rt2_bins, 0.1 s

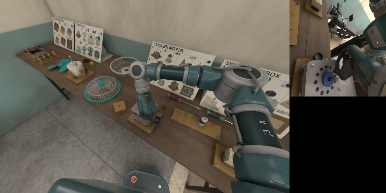R 371 53 123, -10 12 -99, -81 -59 1, 0, tips 18 36 106, 19 56 107, 6 45 63, -10 43 56, -22 42 51. Base. Camera 130 14 560, 63 13 -76, 20 -98 0

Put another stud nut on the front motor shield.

0 128 128 127 128 128 128 254 128 128 128 128 128 128 128 128 128 128 128 128 128 128 128 128 128 128
